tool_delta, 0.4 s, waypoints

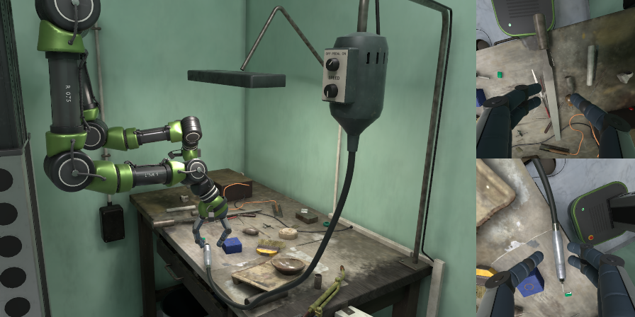R -82 559 1142, -7 100 0, -99 -7 -8, 36, tips 0 -27 146, 12 26 147, -12 26 147. L -185 481 1508, 0 100 0, -20 0 98, 44, tips 0 31 145, 12 -30 147, -12 -30 147. Base. Camera 645, 0 25 97, 100 -1 0

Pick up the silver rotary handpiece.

R482506549508501496500t500500500i500501500m500501500 L500500500500500500501t500500500i500500500m500500500 B500500500
